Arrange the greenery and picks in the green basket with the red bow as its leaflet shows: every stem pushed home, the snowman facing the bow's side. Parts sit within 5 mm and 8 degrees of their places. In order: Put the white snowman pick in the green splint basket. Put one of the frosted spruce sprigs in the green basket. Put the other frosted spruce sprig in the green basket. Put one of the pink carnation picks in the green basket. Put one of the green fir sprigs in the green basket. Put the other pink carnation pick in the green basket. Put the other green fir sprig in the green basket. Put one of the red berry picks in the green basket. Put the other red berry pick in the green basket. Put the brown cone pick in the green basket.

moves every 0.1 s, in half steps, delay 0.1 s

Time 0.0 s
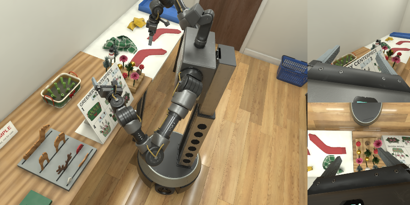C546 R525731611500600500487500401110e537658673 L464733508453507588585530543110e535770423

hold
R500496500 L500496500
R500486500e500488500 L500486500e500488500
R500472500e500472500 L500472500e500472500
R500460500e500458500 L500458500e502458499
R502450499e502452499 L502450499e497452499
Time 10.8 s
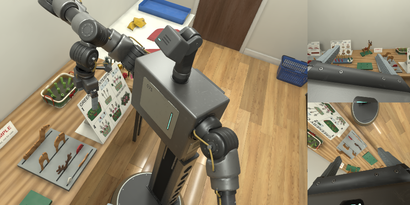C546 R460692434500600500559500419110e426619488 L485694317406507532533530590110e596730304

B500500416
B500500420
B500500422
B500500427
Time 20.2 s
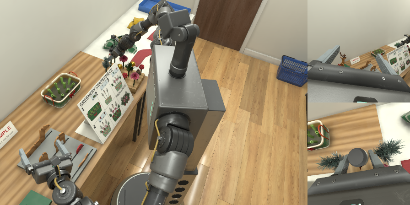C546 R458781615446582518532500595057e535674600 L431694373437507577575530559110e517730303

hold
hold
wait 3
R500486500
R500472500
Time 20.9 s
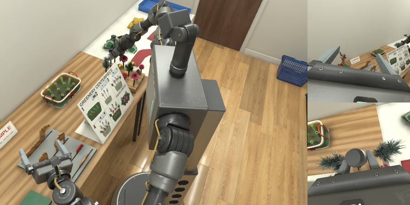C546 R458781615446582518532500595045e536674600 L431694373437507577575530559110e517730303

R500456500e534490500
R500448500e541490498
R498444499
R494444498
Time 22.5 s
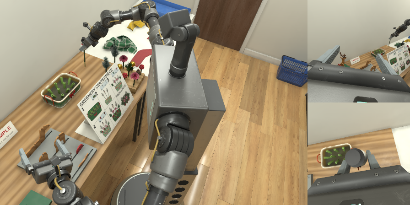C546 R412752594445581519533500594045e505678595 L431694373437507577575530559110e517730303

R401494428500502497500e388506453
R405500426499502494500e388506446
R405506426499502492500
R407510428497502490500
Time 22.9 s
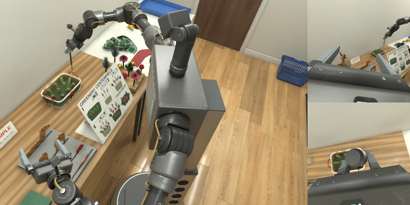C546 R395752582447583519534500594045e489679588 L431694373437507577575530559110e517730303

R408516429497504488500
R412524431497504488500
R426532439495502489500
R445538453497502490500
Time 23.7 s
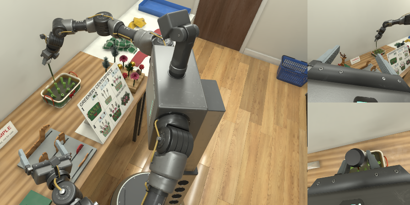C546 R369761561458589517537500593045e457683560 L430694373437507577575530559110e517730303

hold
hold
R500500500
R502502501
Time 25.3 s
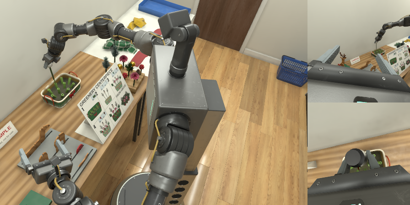C546 R371768561458589517536500593045e457687559 L431694373437507577575530559110e517730303

R501512498
R501512498
R503512500
R503512500
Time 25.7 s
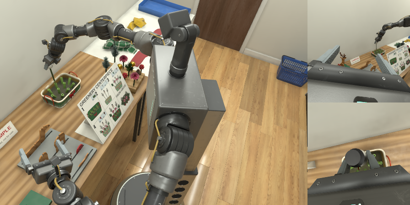C546 R371770561458589517536500593045e457688559 L431694373437507577575530559110e517730303

R503512500
R501512498
R501512498
R501510498
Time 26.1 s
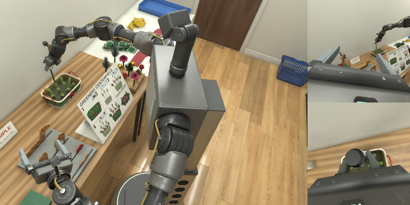C546 R371773561458589517537500593045e458690559 L431694373437507577575530559110e517730303

R501508498
R501506498
hold
hold
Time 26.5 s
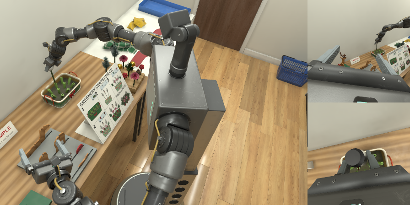C546 R371774561458589517537500593045e458691559 L431694373437507577575530559110e517730303

hold
R500506500498500499529
hold
hold
hold
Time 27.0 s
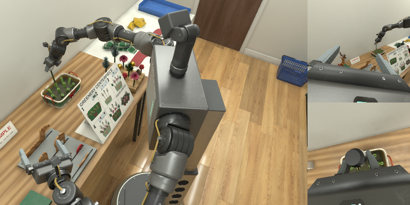C546 R371774561458589516536500593051e458691558 L431694373437507577575530559110e517730303

R500500500
hold
hold
hold
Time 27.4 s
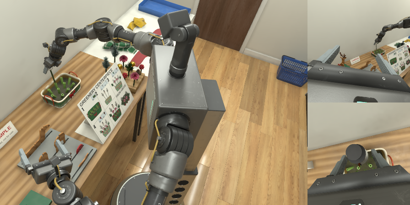C546 R371774561458589516537500593074e458691558 L431694373437507577575530559110e517730303

hold
hold
R503488500
R507474497
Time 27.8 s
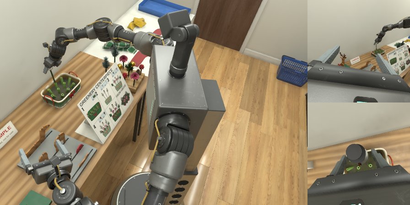C546 R371774561458589516537500593074e458691558 L431694373437507577575530559110e517730303

R510458497
R512452497
R521448498502500501500
R530452502503502502500
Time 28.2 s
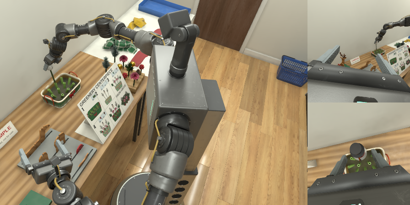C546 R373766560458589516536500593074e459687562 L431694373437507577575530559110e517730303

R551460512504504505500
R572472523503506507500
R593482535504508508500
R602488544506510509500
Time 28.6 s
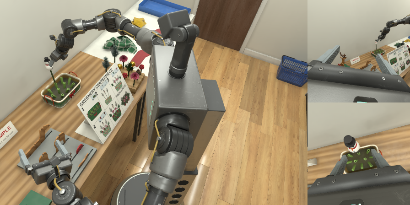C546 R384759563455587520539499592074e467683572 L431694373437507577575530558110e517730303

R607496553506512509500e590486570
R604500558504512508500e593488565
R602500564504514505500
R600502570502514504500
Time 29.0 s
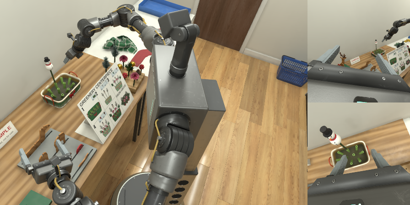C546 R404758573452583526546499589074e484681585 L431694373437507577575530558110e517730303

R596500575502516504500
R597500578502516504500
R594498578503518502500
R593498580503518502500
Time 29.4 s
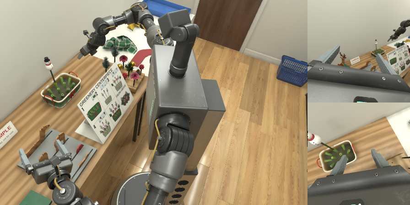C546 R422758587453582533555499583074e503680594 L431694373437507577575530558110e517730303

R591496578502520504500
R594496575502522504500
R596496575504524505500
R599496574505524506500
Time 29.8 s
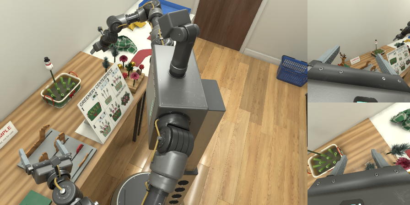C546 R443757603456580542568499573074e525675599 L431694373437507577575530558110e517730303

R598498573507524507500e590480506
R593502570507522507500
R579508562504520508500
R563516553504516505500
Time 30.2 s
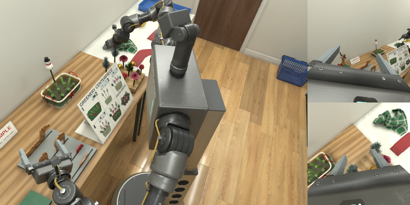C546 R461758617459576551578500562074e541671599 L431694373437507577575530558110e517730303

R537518537
R520518524502504501500
R506510512
hold
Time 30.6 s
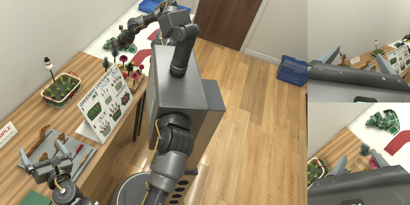C546 R466761622460574554581500559074e544670599 L431694373437507577575530559110e517730303

hold
hold
R500510507
R499524514
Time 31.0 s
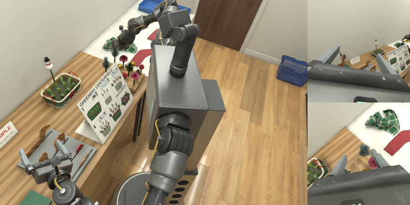C546 R466761622460574554581500559074e544670599 L431694373437507577575530559110e517730303

R500544527
R500560534
R497568538
R494568533
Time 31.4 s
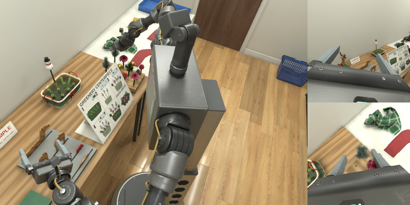C546 R466770628461574554581500559074e540671599 L431694373437507577575530559110e517730303

R492560524
R491550516
R493534510
R495522506
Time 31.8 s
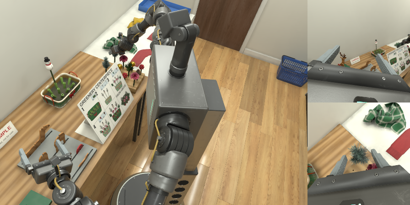C546 R464781633460574554581500559074e531676600 L431694373437507577575530559110e517730303

R499512504503502500500
hold
R498500499500500500500
R498498499500500500480
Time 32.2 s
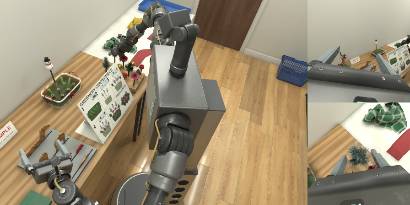C546 R464783633461574555581500559074e527678599 L431694373437507577575530559110e517730303

R500498500500500500500
hold
hold
hold
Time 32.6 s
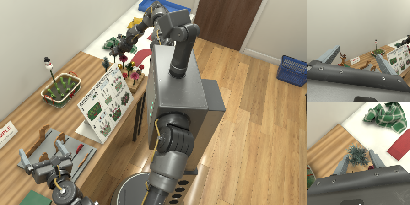C546 R464783633461574555581500559061e527678599 L431694373437507577575530559110e517730303

hold
R500488500
R500474500500500500504
R500458500
R501450498
R501446498e546484498
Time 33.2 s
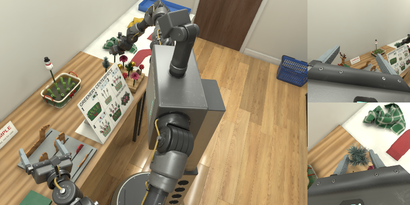C546 R464778633461574555581500559061e532675600 L431694373437507577575530559110e517730303

R496446499
R476450492496498499500
R456458483494494498500
R428466473492492497500
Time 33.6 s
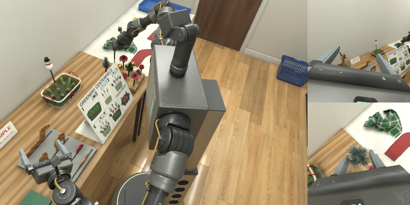C546 R462769633461574554581500559061e537673600 L431694373437507577575530559110e517730303

R409474466492490494500
R395478461489488495500
R389482459489486495500
R390482457491486496500
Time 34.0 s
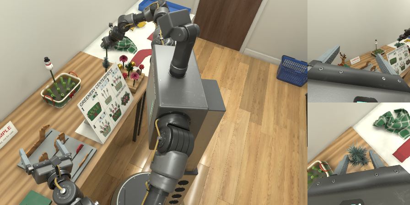C546 R444763626459579546576502565061e525676599 L431694373437507577575530559110e517730303

R388482456491486496500
R390480455491486499500
R389480452491486499500
R392480451491486499500e408502473
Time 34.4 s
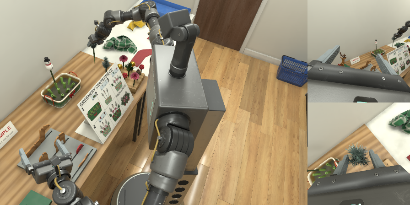C546 R425760619457582537570504571061e512678597 L431694373437507577575530559110e517730303

R392480449491486499500
R393484447491486499500
R396494442491488499500
R399502439490488497500
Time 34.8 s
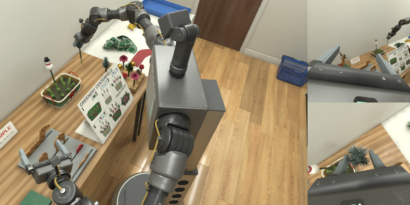C546 R402756608455585527563508578061e490679589 L431694373437507577575530559110e517730303

R399510434489488495500
R405518434489488495500
R410528433489490495500
R428536443491492496500
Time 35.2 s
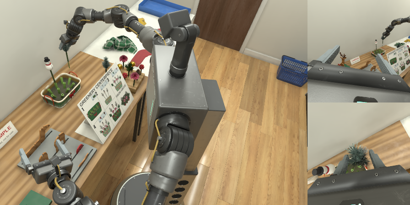C546 R385758597456588518557512581061e475681578 L431694373437507577575530559110e517730303

R448540455494494495500
R473536476497496498500
R488526486
R500514497
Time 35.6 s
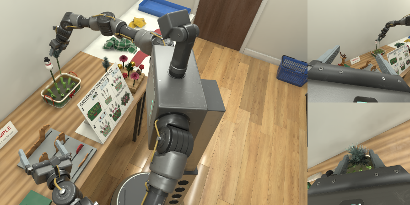C546 R374765587458590511554515583061e460686563 L430694373437507577575530559110e517730303

hold
hold
R500500500
R498500499
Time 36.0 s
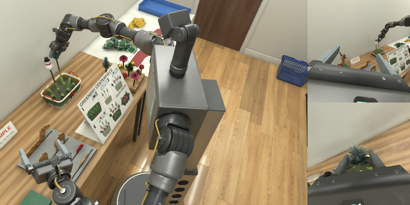C546 R374767587458590511554515583061e460687563 L431694373437507577575530559110e517730303

hold
hold
R502502501
R501506498
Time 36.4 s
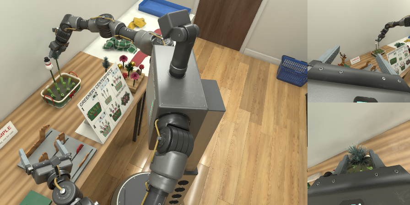C546 R373767587458590511554515583061e460687562 L431694373437507577575530559110e517730303

R502510497
R501510496
R502510497
R502510497
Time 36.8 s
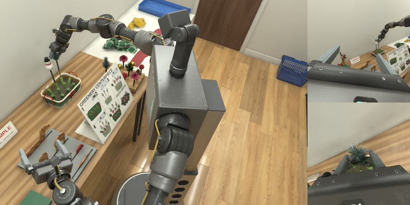C546 R374769587458590511554515583061e460688562 L431694373437507577575530559110e517730303

R505512496
R502512497
R502510497
R501510496
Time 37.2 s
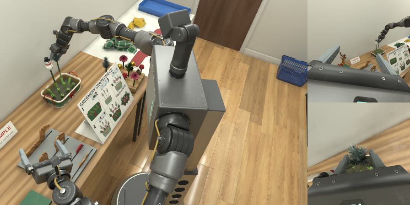C546 R374771586458590511554515583061e460690562 L431694373437507577575530559110e517730303

R504510495
R504512495
R502512497
R502512497
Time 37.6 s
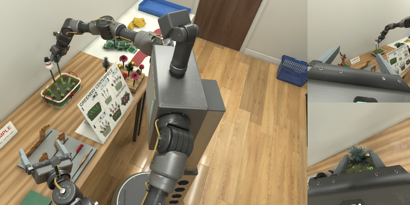C546 R375773585458590511554515583061e461690563 L431694373437507577575530559110e517730303

R502510497
R502510497
R502510497
R502510497
